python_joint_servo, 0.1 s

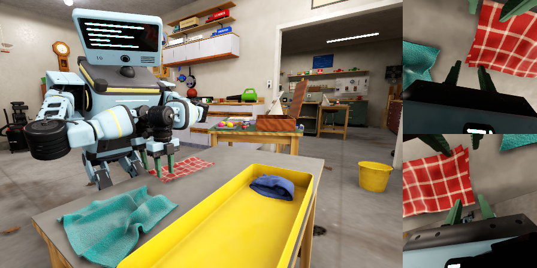R joints 101 26 -82 127 59 -100 99, 398 -58 41, 21 3 -98, -4 -100 -4, 38. L joints 110 -1 -84 76 75 -95 -107, 503 -69 40, -1 3 -100, 5 100 3, 40. Torso joints 295. Base. Camera 1058 -471 302, -67 72 -18, 74 67 -2
right.servo_j([1.756, 0.450, -1.434, 2.221, 1.031, -1.746, 1.722])
right.gripper.move(0.038)
left.servo_j([1.922, -0.018, -1.466, 1.333, 1.313, -1.649, -1.860])
left.gripper.move(0.040)
torso.move(0.295)
base.move(0.000, 0.000, 0.000)

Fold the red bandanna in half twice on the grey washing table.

right.servo_j([1.754, 0.447, -1.424, 2.211, 1.060, -1.753, 1.719])
right.gripper.move(0.040)
left.servo_j([1.924, -0.009, -1.469, 1.352, 1.308, -1.655, -1.852])
left.gripper.move(0.042)
